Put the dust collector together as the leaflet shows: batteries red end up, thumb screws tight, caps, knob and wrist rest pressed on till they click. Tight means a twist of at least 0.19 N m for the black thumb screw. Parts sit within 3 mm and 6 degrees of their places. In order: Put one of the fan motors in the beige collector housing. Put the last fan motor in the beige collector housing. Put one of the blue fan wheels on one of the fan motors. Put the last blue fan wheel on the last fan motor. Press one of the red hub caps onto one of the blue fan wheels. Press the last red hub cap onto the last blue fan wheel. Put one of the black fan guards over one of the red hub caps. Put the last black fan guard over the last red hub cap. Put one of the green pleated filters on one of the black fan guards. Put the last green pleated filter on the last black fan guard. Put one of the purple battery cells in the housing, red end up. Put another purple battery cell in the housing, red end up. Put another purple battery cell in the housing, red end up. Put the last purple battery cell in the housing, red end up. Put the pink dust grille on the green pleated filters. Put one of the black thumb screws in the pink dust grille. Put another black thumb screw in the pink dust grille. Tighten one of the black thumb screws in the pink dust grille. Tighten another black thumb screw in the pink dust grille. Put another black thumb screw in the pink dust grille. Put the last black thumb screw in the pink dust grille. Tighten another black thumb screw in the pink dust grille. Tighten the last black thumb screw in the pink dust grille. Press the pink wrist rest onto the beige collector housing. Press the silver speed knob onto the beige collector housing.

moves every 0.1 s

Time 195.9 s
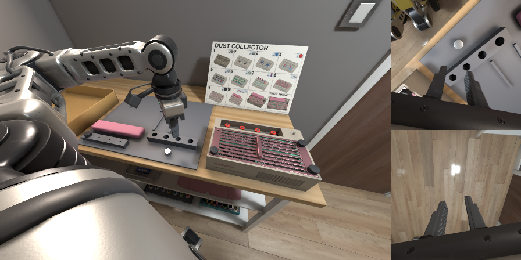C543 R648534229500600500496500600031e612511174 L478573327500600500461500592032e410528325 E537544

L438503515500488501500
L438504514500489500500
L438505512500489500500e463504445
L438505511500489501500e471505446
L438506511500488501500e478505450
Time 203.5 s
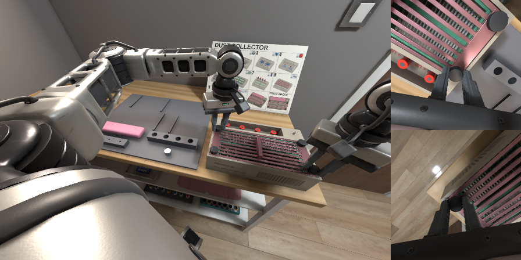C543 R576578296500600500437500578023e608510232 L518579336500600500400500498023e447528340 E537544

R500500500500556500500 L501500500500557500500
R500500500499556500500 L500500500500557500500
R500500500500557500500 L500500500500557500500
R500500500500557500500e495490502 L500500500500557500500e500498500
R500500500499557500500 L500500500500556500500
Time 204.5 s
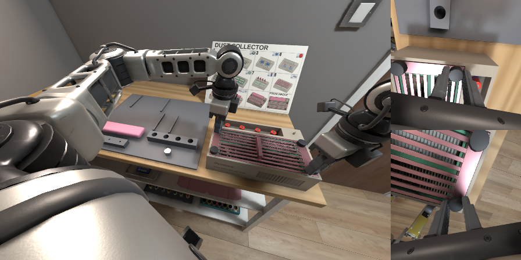C543 R576578296500600500598500518023e604502233 L518579336500600500546500589023e446529340 E537544

R500500500500556500500 L500500500500556500500
R500500500500556500500 L500500500500556500500
R500500500500557500500e492488503 L500500500500557500500e501499500
R500500500500557500500 L500500500500557500500
R500500500500557500500 L500500500500557500500
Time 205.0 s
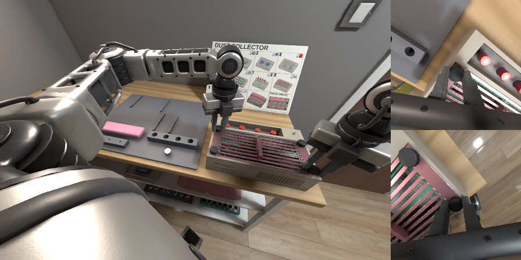C543 R576579296500600500566500425023e601496234 L518579335500600499600500505023e446529340 E537544

R500500500499556500500 L500500500501557500500
R500500500500556500500e496495501 L500500500501557500500e501498500
R500500500500557500500e500500500 L501500500500556500500
R500500500500557500500e501501500 L501500500500556500500
R500500500500556500500 L501500500500557500500
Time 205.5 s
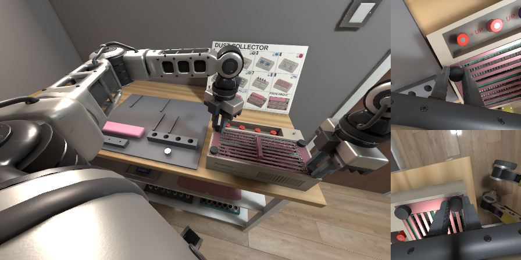C543 R576579296500600500469500405023e599494234 L518579335500600500556500417023e447529340 E537544

R500500500500552500500 L501500500500553500500
R500500500499534500500 L501500500500534500500
hold
R500500500500502500500 L501500500501502500500
hold
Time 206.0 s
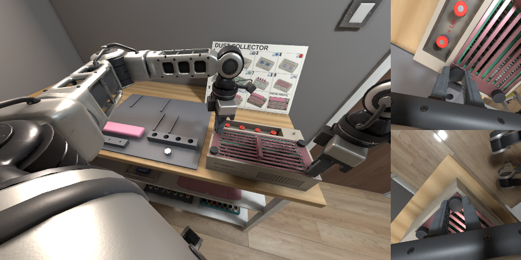C543 R576579296500600500427500432023e597491235 L518579335500600500508500400023e447530340 E537544

hold
R500500500500477500510 L501500500500477500510
R500500500500455500508 L501500500500454500508
R501500500500445500500e506507498 L500500500501443500500e500497500
R500500500500445500500e508512498 L500500500501442500500
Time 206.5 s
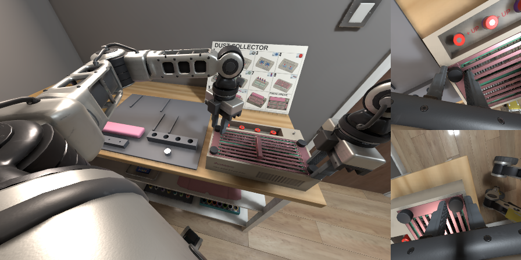C543 R576579296500600500480500402031e599494234 L518579335500600500565500424031e447529340 E537544

R500500500500445500500 L499500500500443500500
R501501500500445500500 L500500500500443500500
R500500500500444500500 L500500500500443500500
R500500500500444500500e504506499 L500500500500443500500e500497500
R500500500500444500500 L500500500500443500500
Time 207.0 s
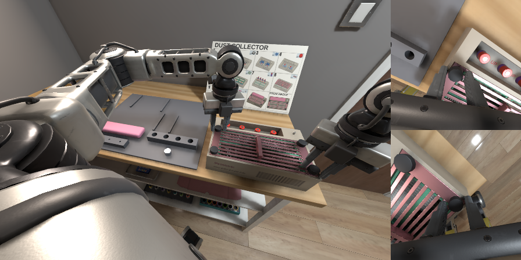C543 R576579296500600500573500432031e603500233 L518579335500600500598500518031e446529340 E537544

R500500500500445500500 L500500500500443500500
R500500500500445500500 L500500500500443500500
R500500500500444500500 L500500500500443500500e501499501
R500500500500444500500 L500500500500443500500
R500500500500445500500 L500500500500443500500
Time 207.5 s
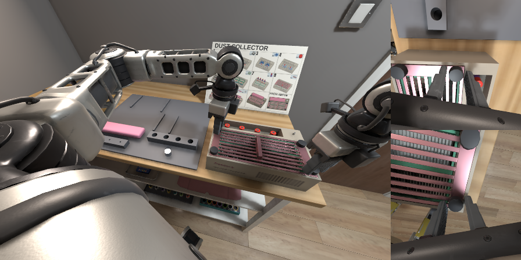C543 R576579296500600500597500526031e606506233 L518579336500600500533500594031e446529340 E537544

R500501500500445500500e502506499 L500500500500443500500e500498500
R500500500500444500500 L500500500500443500500
R500500500499444500500 L500500500500443500500
R500500500499445500500 L500500500500443500500
R500500500500445500500e502506500 L500500500500443500500e500498500
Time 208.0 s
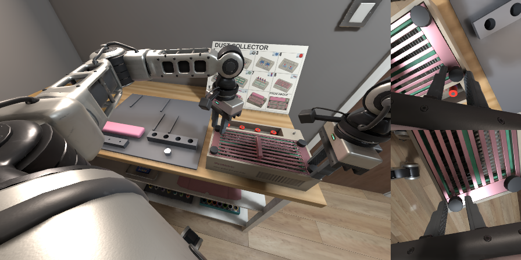C543 R576579296501600500529500596031e607509233 L518579335500600500435500576031e447529340 E537544

R500500500500444501500 L500500500500443500500
R500500500500444501500 L500500500500443499500
R500500500500445500500 L500501500500443499500
R500500500500445500500e501504500 L500500500500443500500e500497500
R500500500500444500500 L500500500500443500500
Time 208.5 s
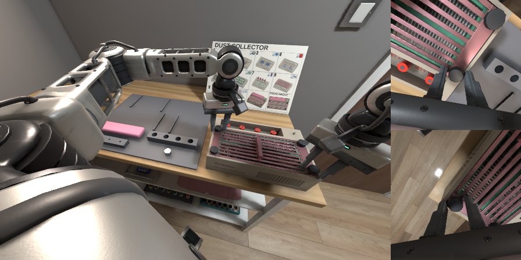C543 R576578296500600500434500575031e608513232 L518579336500600500402500482031e447528340 E537544

R500500500500444500500 L500499500500443500500
R500500500500445500500 L500500500500443500500
R500500500500445500500 L500500500500443500500e499499500
R500500500500448500500 L500500500500447500500
R500500500500467500500 L500500500500466500500
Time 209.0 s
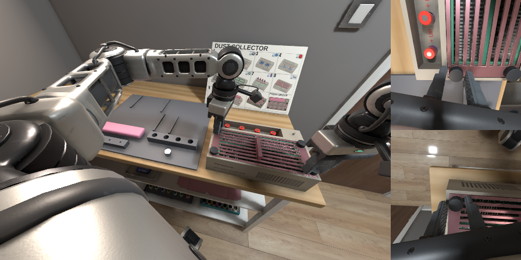C543 R576579296500600501401500488031e609516232 L518579336500600500460500408031e447529340 E537544

R500501500500487500500 L500501500500487500500
hold
hold
R500500500500523500486 L500500500500523500486
R500500500500546500500e498494501 L500500500500547500500e499498499
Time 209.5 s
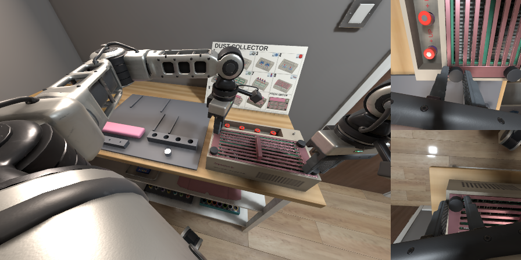C543 R576579296500600501400500505024e609517232 L518579335500600500445500416024e447529340 E537544

R500500500500555500500 L500500500500557500500
R500500500500556500500 L500500500500557500500
R500500500499556500500 L500500500500557500500
R500500500499556500492e498492500 L500500500500557500492
R500500500500555500500 L500500500500557500500
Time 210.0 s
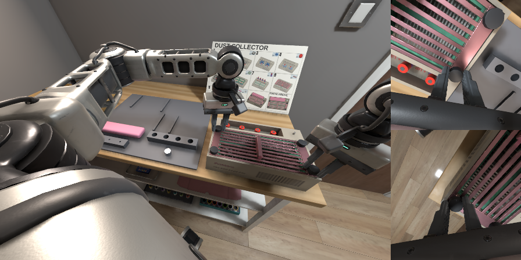C543 R576579296500600500452500588023e608513232 L518579335500600500400500505023e447529340 E537544

R500500500500555499500 L500500500500557500500e500499500
R500500500500556499500 L500500500500557500500
R500500500500556500500 L501500500500557500500
R500500500500556500500 L501500500500557500500e501500500
R500500500500556500500 L501500500500557500500
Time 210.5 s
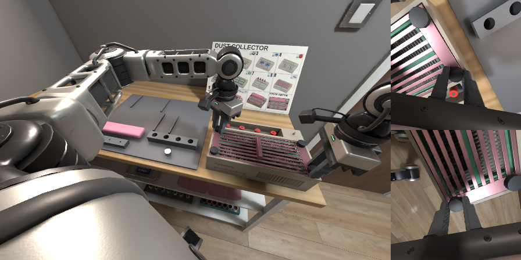C543 R576579296500600500549500587023e608510232 L518579336500600500454500589023e446529340 E537544

R500500500500555500500e496491501 L501500500500557500500
R500500500500555500500 L501500500500558500500e501499500
R500500500500556500500 L501500500500558500500
R500500500500556500500 L501500500500557500500
R500500500500556500500 L501500500500557500500
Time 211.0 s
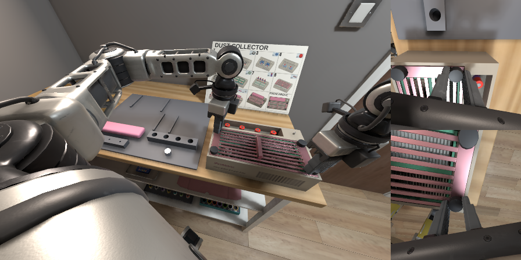C543 R576579296500600500600500504023e606506233 L518579336500600500554500584023e446529340 E537544

R500500500500555500500e495489501 L501500500500557500500e501498500
R500500500500555500500 L501500500500557500500
R500500500500556500500 L501500500500557500500
R500500500500556500500 L501500500500557500500
R500500500500556500500 L500500500500557500500
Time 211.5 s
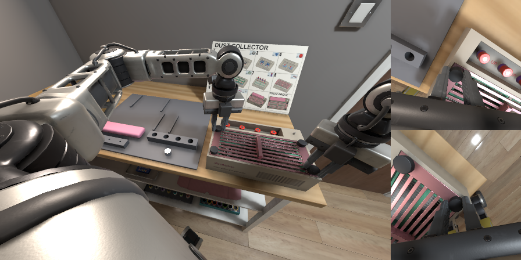C543 R576579296500600500556500417023e604501233 L518579336500600500600500496023e446529340 E537544

R500500500500555500500 L500500500500557500500e501498500
R500500500500555500500 L500500500500557500500
R500500500500556500500e491487502 L500500500500557500500
R500500500500556500500 L500500500500558500500
R500500500500556500500 L500500500500558500500
